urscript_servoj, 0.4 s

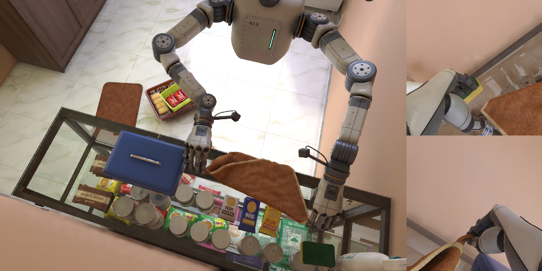R joints 91 32 -98 89 -8 -49 103, 672 -59 1094, 81 13 -58, 57 7 82, 0, tips 15 42 125, 21 52 126, 5 45 124, -13 47 121, -28 49 109. L joints 105 38 -112 49 97 -35 14, 693 301 1043, 28 -1 -96, -96 0 -28, 58, tips 15 -11 125, 21 -83 126, 4 -83 126, -12 -83 122, -28 -86 109. Torso joints 554. Camera 911 46 1949, -38 -14 -91, -29 96 -3
servoj([1.5882, 0.5553, -1.7129, 1.5507, -0.1377, -0.8624, 1.7895]) # right
rq_move(255) # right
set_thumb([0.015, 0.042, 0.125]) # right
set_index([0.021, 0.052, 0.126]) # right
set_middle([0.005, 0.045, 0.124]) # right
set_ring([-0.013, 0.047, 0.121]) # right
set_little([-0.028, 0.049, 0.109]) # right
servoj([1.8302, 0.6673, -1.9630, 0.8606, 1.6847, -0.6134, 0.2458]) # left
rq_move(102) # left
set_thumb([0.015, -0.011, 0.125]) # left
set_index([0.021, -0.083, 0.126]) # left
set_middle([0.004, -0.083, 0.126]) # left
set_ring([-0.012, -0.083, 0.122]) # left
set_little([-0.028, -0.086, 0.109]) # left
set_torso([0.554])

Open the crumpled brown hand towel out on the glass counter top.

servoj([1.5871, 0.5545, -1.7132, 1.5496, -0.1386, -0.8623, 1.7898]) # right
rq_move(254) # right
set_thumb([0.021, 0.083, 0.100]) # right
set_index([0.018, 0.026, 0.113]) # right
set_middle([0.005, 0.036, 0.119]) # right
set_ring([-0.012, 0.047, 0.121]) # right
servoj([2.0562, 0.8759, -2.1615, 1.4244, 1.0260, -0.5459, 1.0231]) # left
rq_move(101) # left
set_thumb([0.015, -0.010, 0.124]) # left
set_ring([-0.013, -0.084, 0.122]) # left
set_little([-0.027, -0.085, 0.110]) # left
